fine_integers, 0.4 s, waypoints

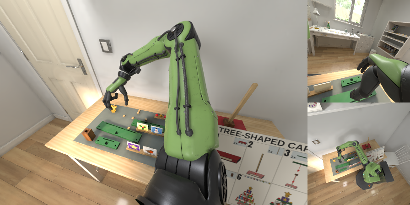R 444 -332 224, -23 24 -94, 44 89 12, 64, tips 15 7 124, 24 86 125, 6 87 126, -10 40 66. Base. Head -60 39. Camera 92 -75 561, 39 -68 -63, -87 -49 0
44444,-33177,22433,-6244,-27779,-2651,6440,1473,725,12440,2361,8648,12544,635,8682,12571,-993,3994,6584,0,0,0,-10530,6766

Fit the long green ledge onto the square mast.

44479,-33096,22411,-6248,-27780,-2647,6488,1470,751,12440,2351,8590,12537,633,8697,12573,-951,4012,6516,373,31,1727,-10515,6769
